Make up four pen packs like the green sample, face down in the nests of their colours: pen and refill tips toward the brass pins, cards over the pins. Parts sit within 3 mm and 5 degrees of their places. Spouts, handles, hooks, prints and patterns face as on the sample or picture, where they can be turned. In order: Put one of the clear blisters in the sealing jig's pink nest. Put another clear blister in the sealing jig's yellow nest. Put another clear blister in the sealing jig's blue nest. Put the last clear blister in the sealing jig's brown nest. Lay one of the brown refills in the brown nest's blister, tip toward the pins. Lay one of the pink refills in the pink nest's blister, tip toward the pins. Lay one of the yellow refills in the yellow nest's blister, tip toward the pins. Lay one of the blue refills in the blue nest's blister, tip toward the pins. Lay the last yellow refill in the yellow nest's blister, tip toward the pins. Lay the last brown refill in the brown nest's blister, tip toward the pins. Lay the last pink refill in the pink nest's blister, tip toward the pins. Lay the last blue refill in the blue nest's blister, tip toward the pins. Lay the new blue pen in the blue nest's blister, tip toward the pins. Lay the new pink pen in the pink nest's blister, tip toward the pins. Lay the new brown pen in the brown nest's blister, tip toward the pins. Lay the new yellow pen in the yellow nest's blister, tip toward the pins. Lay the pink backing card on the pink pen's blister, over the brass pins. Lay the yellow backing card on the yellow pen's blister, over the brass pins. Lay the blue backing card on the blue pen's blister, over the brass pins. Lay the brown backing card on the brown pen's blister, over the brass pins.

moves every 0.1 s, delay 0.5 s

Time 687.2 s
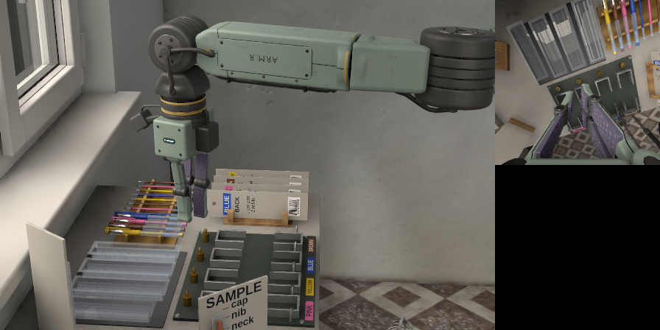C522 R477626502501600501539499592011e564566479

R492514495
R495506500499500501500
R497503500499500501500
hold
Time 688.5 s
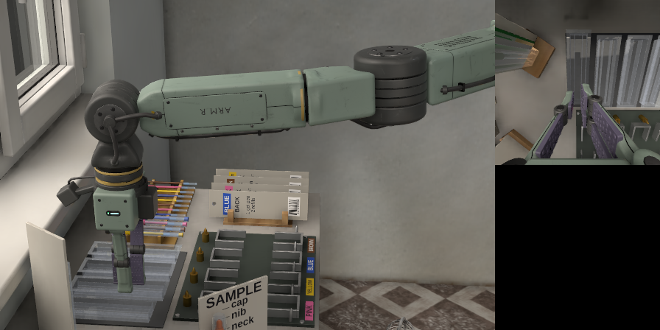C522 R459642483500600500509500600011e548575494

R500513497
R500507499
hold
hold
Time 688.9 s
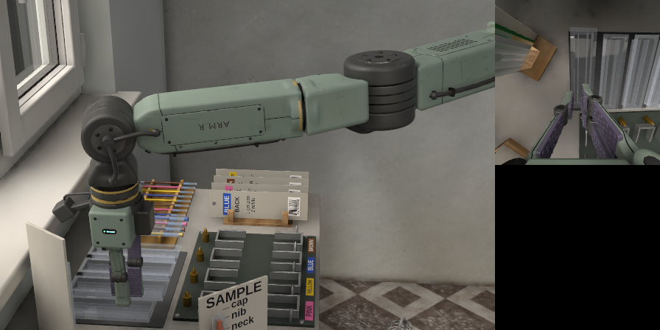C522 R458647479501600508509492599011e545578497

hold
R500500500500500500495
hold
hold
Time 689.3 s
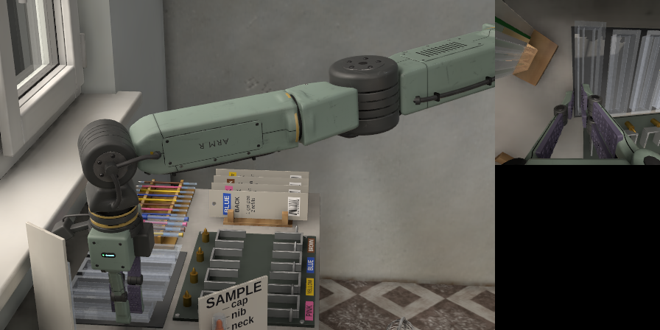C522 R458652478501599512510488599011e541582504

hold
hold
R500501500500500500497
hold
hold
